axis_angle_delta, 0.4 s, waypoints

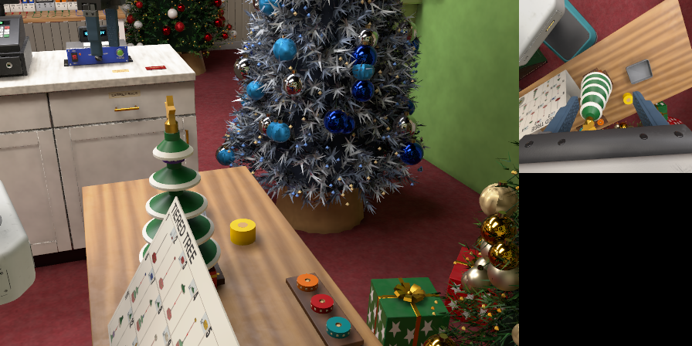R 402 154 1222, 0 0 -100, 63 78 0, 80. Camera 83 -911 1429, 49 77 -41, 84 -54 0

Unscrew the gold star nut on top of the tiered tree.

position: 3.1 -5.7 -2.5; rotation: 0.01 0.00 -1.00 28.7
